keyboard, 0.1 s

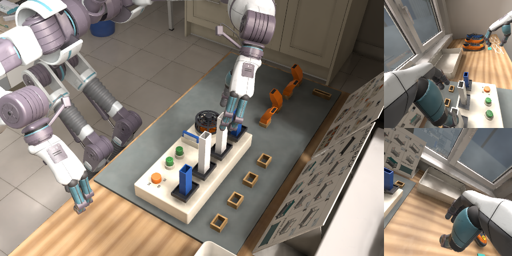R -279 842 665, -1 100 0, 67 0 -75, 45, tips 22 26 153, 30 90 155, 6 91 155. L 107 795 928, -29 96 -1, -4 0 100, 82, tips 21 -10 153, 33 -114 155, 9 -110 154. Base. Camera 1077, 1 68 73, 100 -1 0

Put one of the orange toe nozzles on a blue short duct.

L> d8 w12 q4 x18 thumb 0 -2 0 index 0 3 0 middle 0 3 0
